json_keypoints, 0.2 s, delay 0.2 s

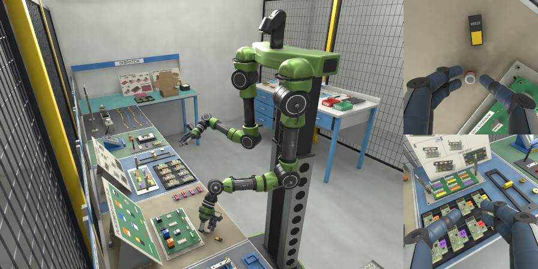R 439 -429 1073, 80 -18 -57, -23 -97 0, 30, tips 0 -24 145, 12 23 146, -12 23 146. L 452 185 886, -1 -1 -100, 83 55 -2, 26, tips 0 22 146, 12 -21 147, -12 -21 147. Base. Camera 701 1094 1866, -23 -87 -43, -96 28 -5
{"right": {"points": [343.6, -406.6, 1142.0, 444.9, -404.5, 1073.1, 433.7, -452.8, 1073.0], "thumb": [0.0, -24.0, 145.5], "index": [11.5, 22.7, 146.3], "middle": [-11.5, 22.7, 146.3]}, "left": {"points": [453.8, 186.3, 1005.6, 471.2, 198.1, 885.3, 433.0, 172.7, 886.0], "thumb": [0.0, 22.1, 145.7], "index": [11.5, -20.8, 146.7], "middle": [-11.5, -20.8, 146.7]}, "base": [0.0, 0.0, 0.000]}

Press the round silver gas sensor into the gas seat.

{"right": {"points": [343.6, -406.6, 1141.7, 445.1, -404.3, 1073.0, 433.8, -453.0, 1072.9], "thumb": [0.0, -23.8, 145.8], "index": [11.5, 22.8, 147.0], "middle": [-11.5, 22.8, 147.0]}, "left": {"points": [454.0, 186.1, 1004.3, 467.6, 195.3, 884.0, 437.2, 175.0, 884.6], "thumb": [0.0, 17.1, 145.7], "index": [11.5, -15.8, 146.7], "middle": [-11.5, -15.8, 146.7]}}
